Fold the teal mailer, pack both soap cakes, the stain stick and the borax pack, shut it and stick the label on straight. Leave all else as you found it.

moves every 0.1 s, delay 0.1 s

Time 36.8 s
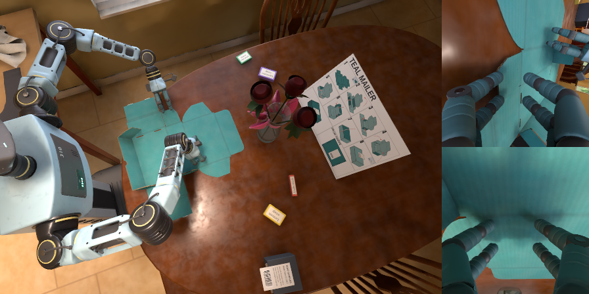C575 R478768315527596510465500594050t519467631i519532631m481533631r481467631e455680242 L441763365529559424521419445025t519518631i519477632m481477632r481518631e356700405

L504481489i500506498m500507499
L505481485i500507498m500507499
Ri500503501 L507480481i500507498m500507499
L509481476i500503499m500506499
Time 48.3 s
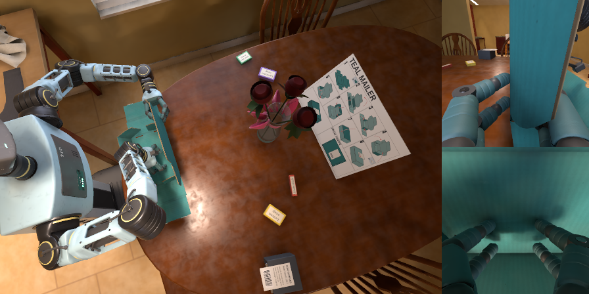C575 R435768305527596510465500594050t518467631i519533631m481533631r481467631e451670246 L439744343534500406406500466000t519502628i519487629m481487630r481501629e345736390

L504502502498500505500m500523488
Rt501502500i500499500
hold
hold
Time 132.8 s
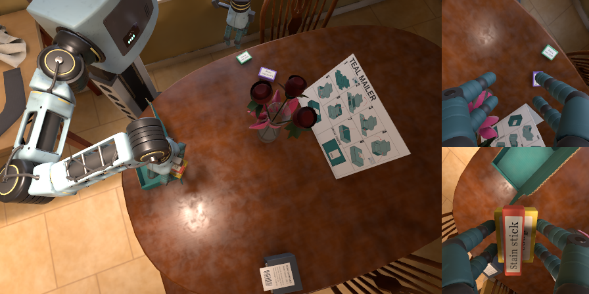C575 R466672282500600500539500592047t518469631i519532631m481532631r481469631e396641266 L515689399500600500539500592050t519533631i519467631m481467631r481533631e509665469

hold
hold
hold
L505519514500489500500t500503500i500497500m500496500r500504500e492490525
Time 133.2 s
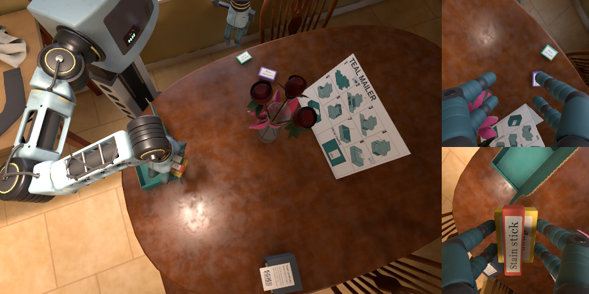C575 R466671282500600500539500592047t518469631i519532631m481532631r481469631e396641266 L516689400500600500539500592050t519533631i519467631m481467631r481533631e509665470

L512539529500478500500t500515500i500485500m500484500r500516500e483483543
L517556542500469500500t500517500i500483500m500483500r500517500e474482552
L518560547500466500500r500514500
L518561547500465500500
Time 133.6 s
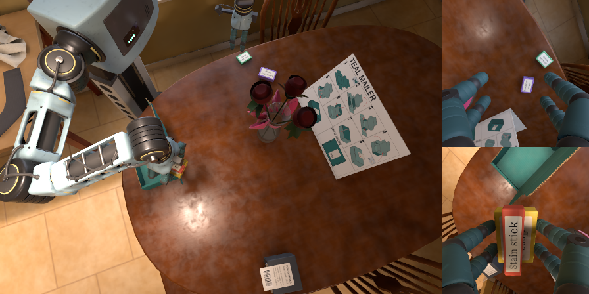C575 R466671282500600500539500592047t518469631i519532631m481532631r481469631e396641266 L520701408499600500516500599076t519547632i519455631m481454631r481546631e505661480

L518561545500465499500
L518561544500466499500
L518561544500466499500i500499500m500499500
L516563542500468499500
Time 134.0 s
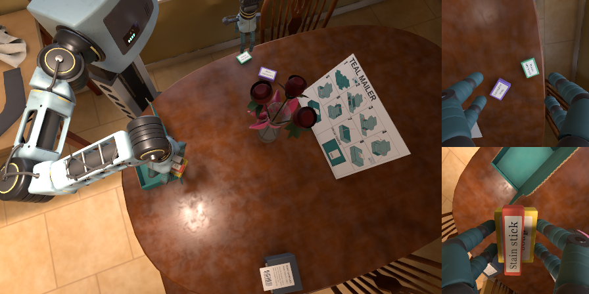C575 R466671282500600500539500592047t518469631i519532631m481532631r481469631e396641266 L526722423499600500476500597084t519550631i519450631m481450631r481550631e496658492

L514565538500471499500
L511569528500479499500
L507571518500486499500
L503563509
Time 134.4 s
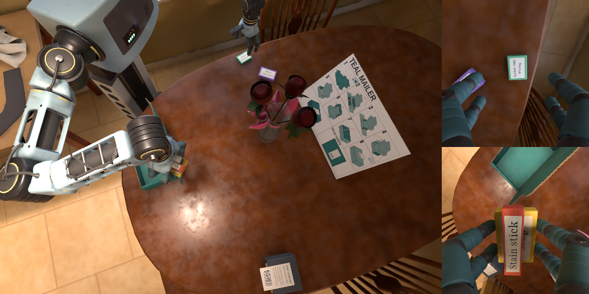C575 R466671283500600500539500592047t518469631i519532631m481532631r481469631e396641266 L531744435499600500447500585084t519550631i519450631m481450631r481550631e492660495

L500550503
L498530500
L498514499
L498504500500500500500
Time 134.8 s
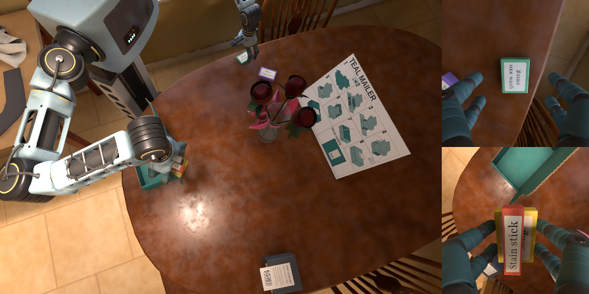C575 R466671282500600500539500592047t518469631i519532631m481532631r481469631e396641266 L531760436500600500444500583084t519550631i519450631m481450631r481550631e491668491

hold
hold
hold
L500513499t500489500i500512500m500511500r500489500
L500525498
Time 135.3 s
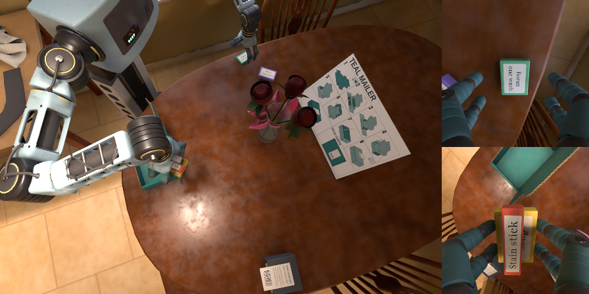C575 R466671282500600500539500592047t518469631i519532631m481532631r481469631e396641266 L531761436500600500444500583084t519550631i519450631m481450631r481550631e491669490

L500527498t500489500i500512500m500511500r500489500
L500520499t500489500i500512500m500511500r500489500
Lt500489500i500512500m500512500r500489500
L499504500t500488500i500512500m500512500r500488500
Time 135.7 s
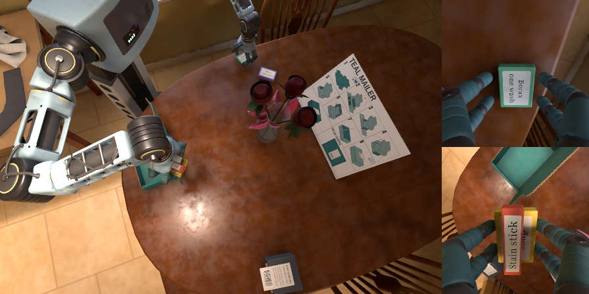C575 R466671282500600500539500592047t518469631i519532631m481532631r481469631e396641266 L532769435499600500444500583055t519535632i519465631m481463631r481537631e491673487

Lt500498499i500502499m500502499r500498499
Lt500496499i500506499m500505499r500495499
Lt500493498i500512497m500510498r500490498
Lt500491498i500515497m500513497r500487497
hold
L500497501i500513497
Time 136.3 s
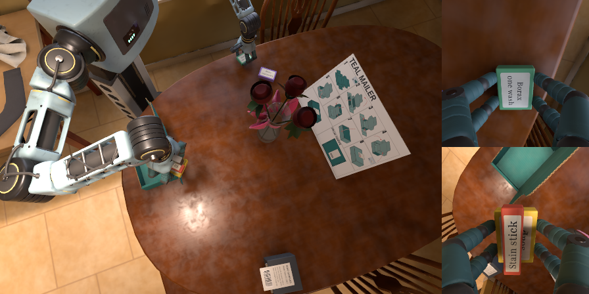C575 R466671282500600500539500592047t518469631i519532631m481532631r481469631e396641266 L532769435500600500444500583043t519529631i519470631m481470631r481530631e491674487

L499490501m500511498r500489498
L500480500
L500461500
L500443499
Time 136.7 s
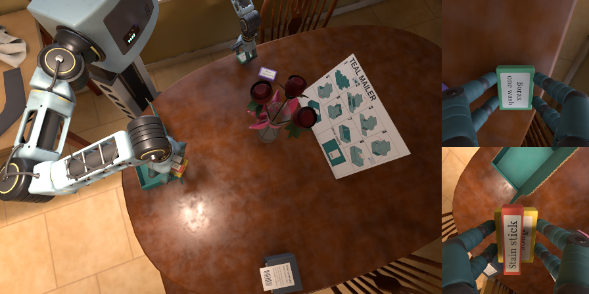C575 R466671282500600500539500592047t518469631i519532631m481532631r481469631e396641266 L532766435500600500444500583043t519529631i519470631m481470631r481530631e491672488

L504431497500503500500
L510430492500508500500
L523441483500518500500
L535456475501528500500
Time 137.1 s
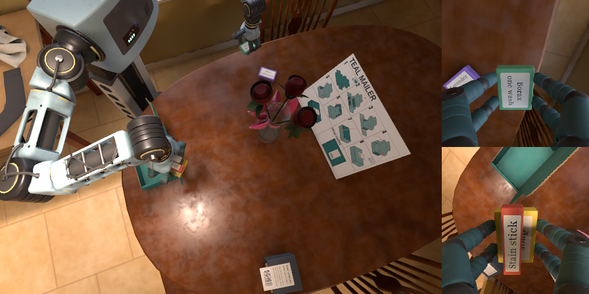C575 R466671283500600500539500592047t518469631i519532631m481532631r481469631e396641266 L534744434501600500448501585043t519529631i519470631m481470631r481530631e492663493

L545473468501535501500
L548485465500537501500
L549492464500538500500
L549494464500538499500
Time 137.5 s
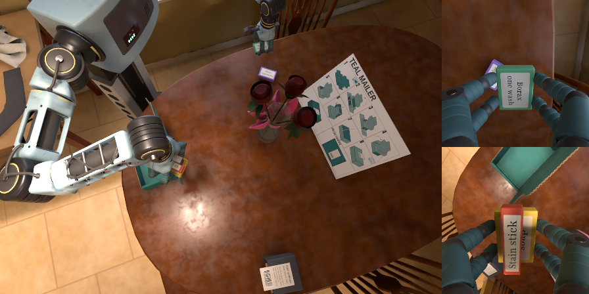C575 R467671282500600500539500592047t518469631i519532631m481532631r481469631e396641266 L548735424499600500484500599043t519529631i519470631m481470631r481530631e499666484

L549495464500538499500
L547495466500536499500
L533497475500526499500
hold
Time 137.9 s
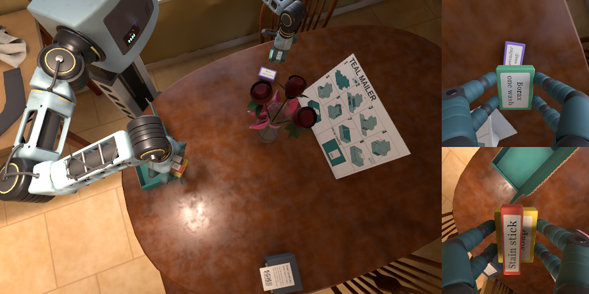C575 R466671282500600500539500592047t518469631i519532631m481532631r481469631e396641266 L565734412499600500526500597043t519529631i519470631m481470631r481530631e509669466

hold
L500499501
hold
hold
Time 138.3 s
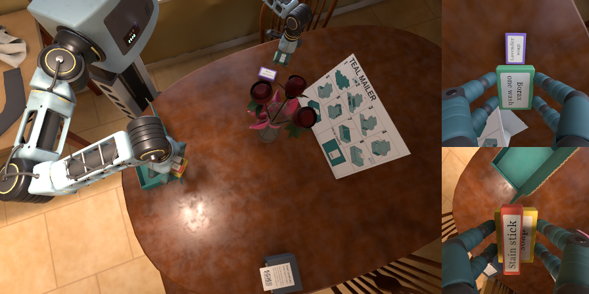C575 R466671282500600500539500592047t518469631i519532631m481532631r481469631e395641266 L567733410500600500533500594043t519529631i519470631m481470631r481530631e511669461

hold
L491517503500501500500
L483533506
L477547509
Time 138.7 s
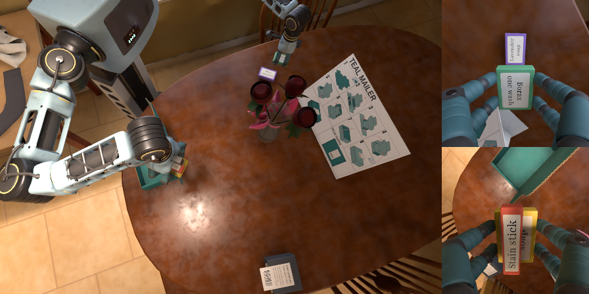C575 R466671282500600500539500592047t518469631i519532631m481532631r481469631e396641266 L566736410500600500534500594043t519529631i519470631m481470631r481530631e510669461

L478551509
L483554506
L489554503
L494546502
